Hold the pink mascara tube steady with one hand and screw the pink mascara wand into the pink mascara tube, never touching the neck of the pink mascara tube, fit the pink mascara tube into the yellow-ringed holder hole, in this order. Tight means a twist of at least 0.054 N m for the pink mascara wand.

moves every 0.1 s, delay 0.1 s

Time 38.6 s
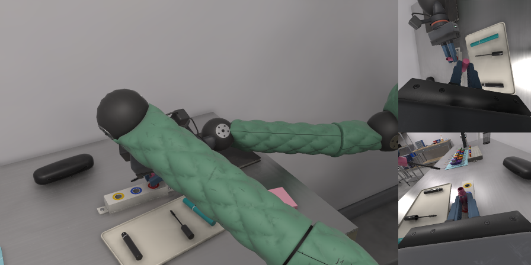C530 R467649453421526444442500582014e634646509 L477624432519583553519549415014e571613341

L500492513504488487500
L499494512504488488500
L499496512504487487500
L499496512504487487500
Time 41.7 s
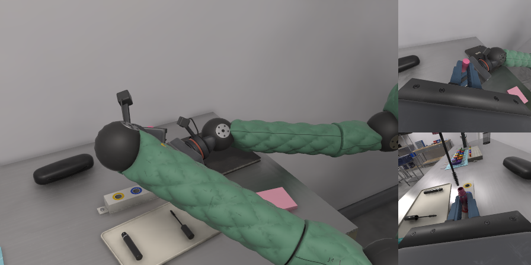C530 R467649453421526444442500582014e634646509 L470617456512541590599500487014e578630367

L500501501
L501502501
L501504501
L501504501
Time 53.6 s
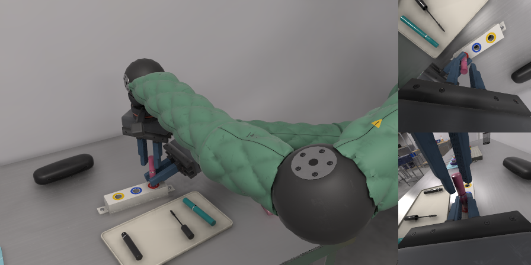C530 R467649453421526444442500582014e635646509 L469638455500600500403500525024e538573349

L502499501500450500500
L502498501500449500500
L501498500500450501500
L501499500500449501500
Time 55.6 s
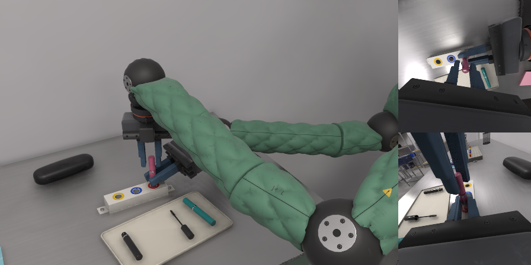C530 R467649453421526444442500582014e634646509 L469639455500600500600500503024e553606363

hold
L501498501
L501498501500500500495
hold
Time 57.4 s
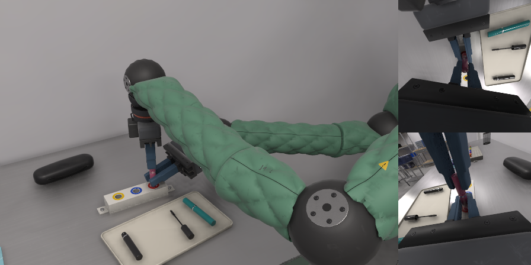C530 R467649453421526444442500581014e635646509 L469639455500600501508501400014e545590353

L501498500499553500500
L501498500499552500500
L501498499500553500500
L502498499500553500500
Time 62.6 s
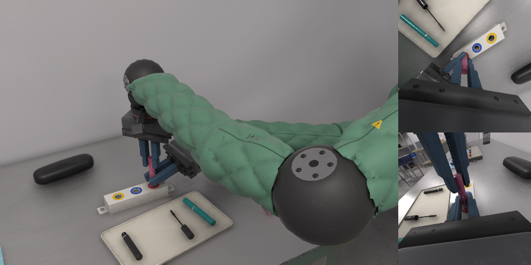C530 R467649453421526444442500582014e634646509 L469639455500600500407500536014e538574349

L501499501500542501500
L501498501500547501500
L501498501499547500500
L502498500499548500500
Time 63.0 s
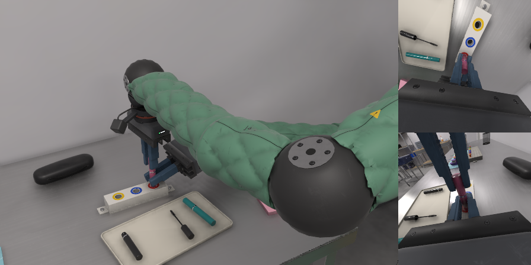C530 R467649453421526444442500582014e635646509 L469639455500600500446499584014e537570348

L502498500500547500500
L502499500500548500500
L501499500499546500500
L501498499499543500500
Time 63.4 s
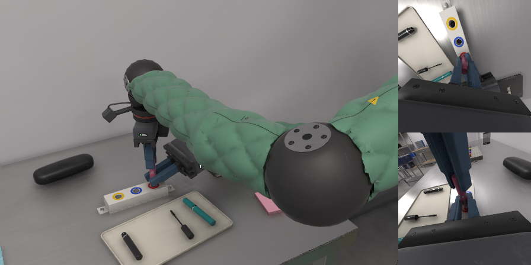C530 R467649453421526444442500582014e635646509 L469639455500600501515499599014e535566348

L501498499499538500500
L501498499499531500500
L501499499499524500500
L502499499499519501500
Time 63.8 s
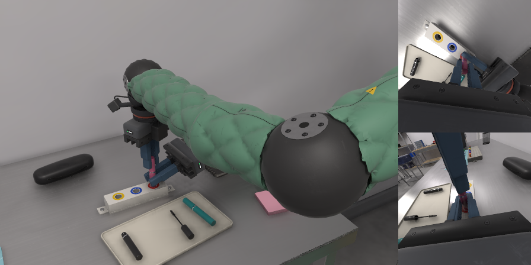C530 R467649453421526444442500582014e635646509 L469639456500600501563499578014e534563348

L502498499499513501500
L501498499499507500500
hold
hold
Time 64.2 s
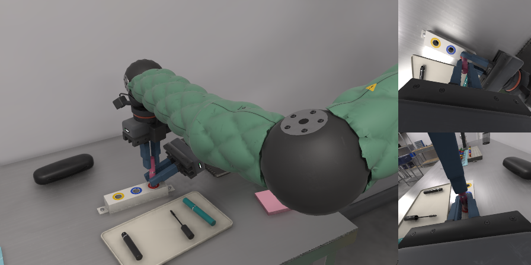C530 R467649453421526444442500582014e635646509 L469639455500600500575500566014e534562348

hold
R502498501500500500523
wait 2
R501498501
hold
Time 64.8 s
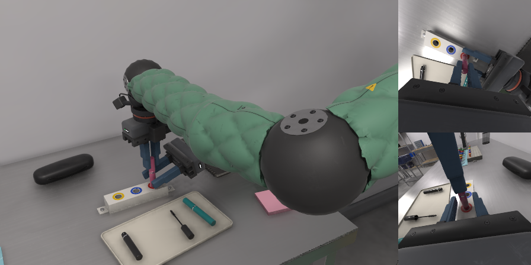C530 R467649453421526445443500582037e635646509 L469639455500600500575500566014e534562348

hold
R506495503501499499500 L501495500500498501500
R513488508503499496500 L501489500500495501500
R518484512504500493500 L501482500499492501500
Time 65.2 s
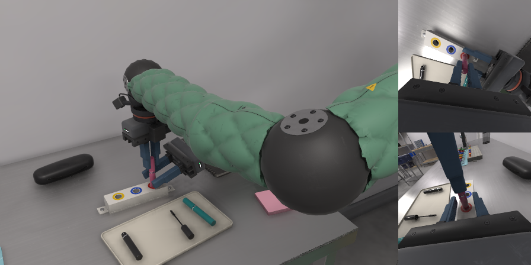C530 R468648454421527444442500581037e635646509 L469639455500600501574499567014e534562348

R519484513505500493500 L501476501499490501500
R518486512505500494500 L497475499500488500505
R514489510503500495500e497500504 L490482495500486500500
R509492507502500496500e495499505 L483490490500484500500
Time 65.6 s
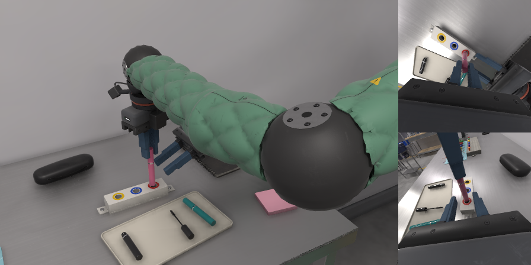C530 R475642459425538447442499581037e639648508 L468630455499600500564500577015e533558347

L478495487500483500500
L476497486500484500500
L477498487499485500500
R502497501 L479498488499486501500
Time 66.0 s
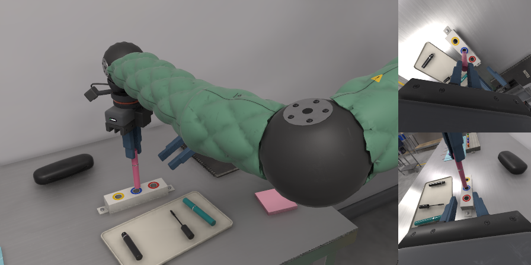C530 R477641460426542447442500581037e639648510 L459628449500600500543500590014e533558347

L483498490500488501500
L488501493500491501500
L494507496500495500500
L498508499500498500500
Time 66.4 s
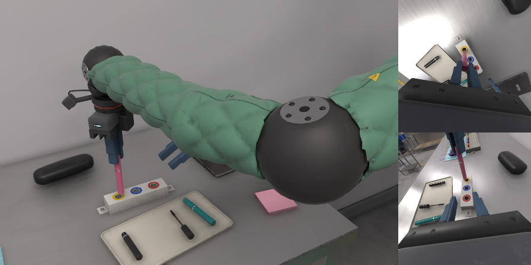C530 R477640460426542447442500581037e639648510 L451628445500600500526500597014e532558348

hold
hold
hold
hold
hold
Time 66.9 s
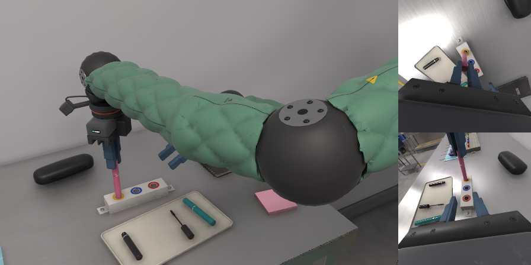C530 R477640460426542447442500581037e639648510 L450631444500600500524500597014e532559349

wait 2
R502498501 L501499502
L500501503
L499502503
L500504502
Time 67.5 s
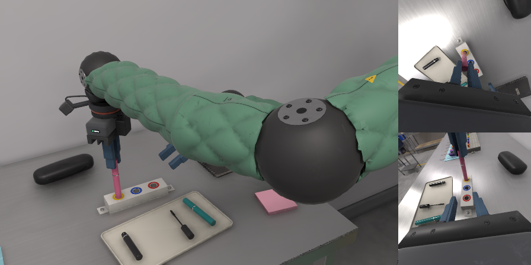C530 R477640461426542447442500581037e640648510 L450631445500600499524501597014e532559349

L502498500
L502498500
hold
hold
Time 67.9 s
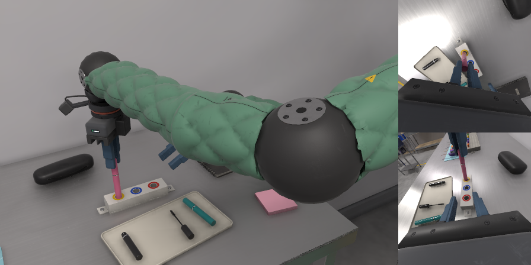C530 R477640461426542447442500581037e639648510 L449631445500600500524500597014e532559350

hold
hold
L501496501500500500504
L501495501
L502495501500500502500
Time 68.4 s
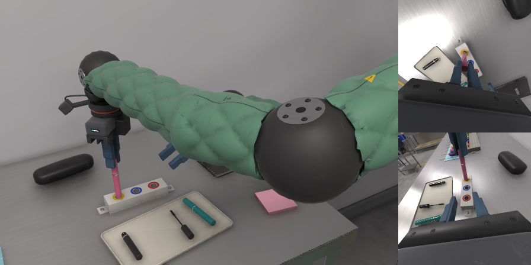C530 R477640461426542447442500581037e640648510 L449631445500600500524500597014e532559350

L502496502501500504500
hold
hold
L502498501
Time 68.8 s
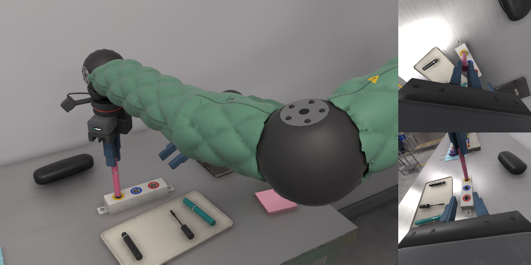C530 R477640461426542447442500581037e640648510 L450630445496600501524500597013e533558348

hold
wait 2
L501500500
L501501500
L502503500
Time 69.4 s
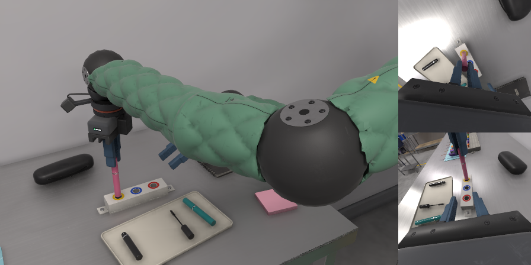C530 R477640461426542447442500581037e640648510 L450630445497600501524500597013e533559348

L502503500
L501503501
L501503501
L502504501
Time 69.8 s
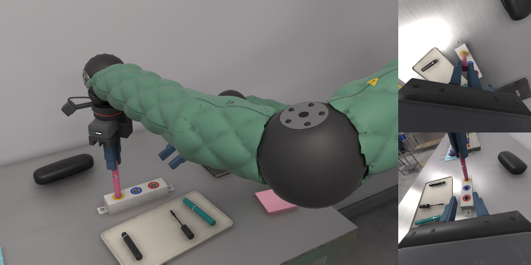C530 R477640461426542447442500581037e640648510 L450633445497600501524500597013e533559348

L501503500
L501503500
L501503501
L502504501
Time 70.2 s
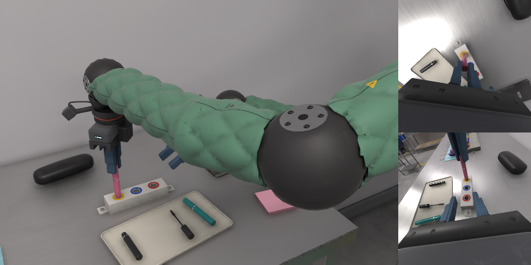C530 R477640461426542447442500581037e640648510 L450635445497600501524500597013e533560349

L502503501
L501502500
L501501500
L502500501
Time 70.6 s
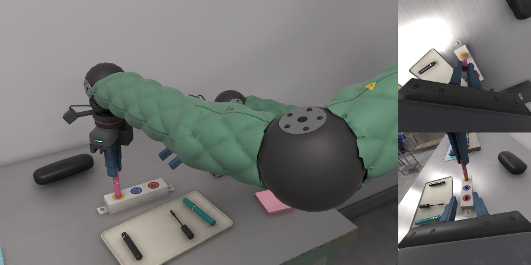C530 R477640461426542447442500581037e640648510 L449637445497600501524500597013e533561349

L502500501
hold
hold
L501498501
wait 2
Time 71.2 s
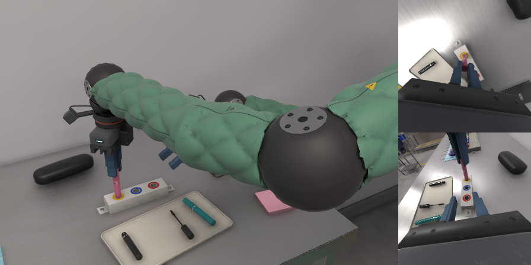C530 R477640461426542447442500581037e640648510 L450637445496600501524500597013e533561349

hold
L502498500500500501526
hold
L502498501500500500500
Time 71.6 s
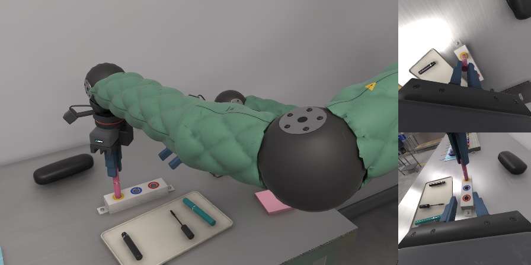C530 R477640461426542447442500581037e640648510 L450637445496600501524500597015e533561349

L501498501
hold
hold
L502494501
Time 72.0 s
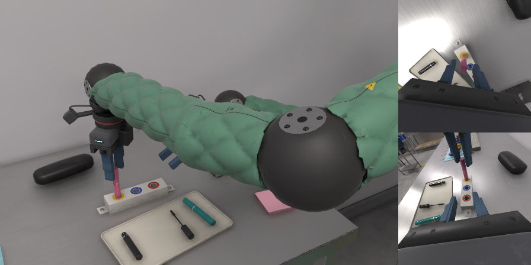C530 R477640461426542447442500581037e640648510 L449637445496600501524500597039e533561349

L502483500
L503473500500500502500
L506467500502500507500
L509467499503500511500
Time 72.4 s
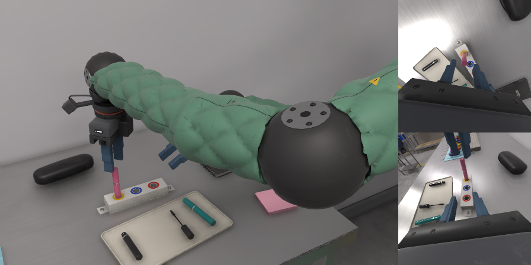C530 R477640461426542447442500581037e640648510 L450629445494600501524501597039e533559347

L510470498503500514500
L511474499503500515500
L510477499503500514500
L509480499503500513500
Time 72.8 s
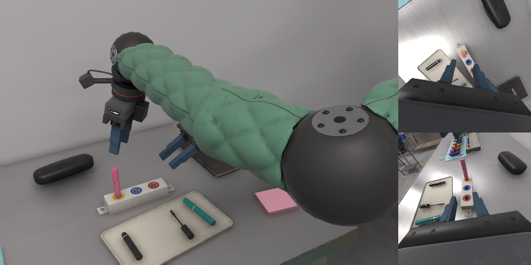C530 R478640461426542447442500581037e640648510 L454617444473596506524501597039e537555336

L508484499503500510500
L506489500502500507500
L503494500
L502497501
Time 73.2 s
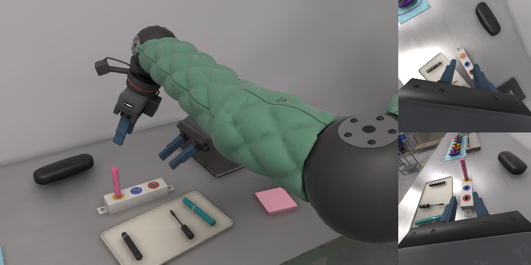C530 R477640461426542447442500581037e639648510 L457612443460591509524501597039e541553329

hold
hold
hold
hold
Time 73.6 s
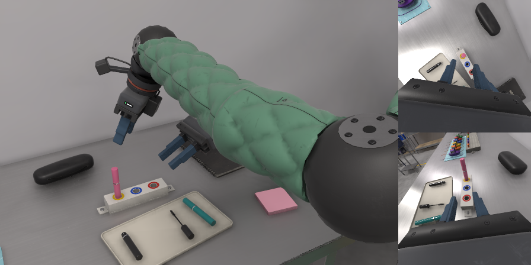C530 R477640460426542447442500581037e639648510 L457612443460591509524501597039e541553329

hold
hold
hold
hold
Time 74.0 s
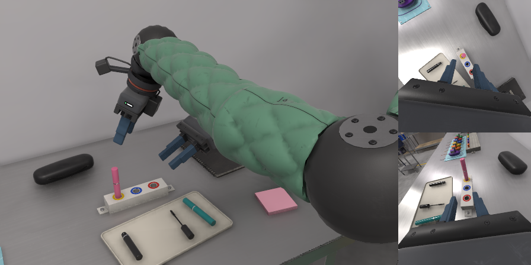C530 R477640460426542447442500581037e640648510 L457612443460591509524501597039e541553329

done
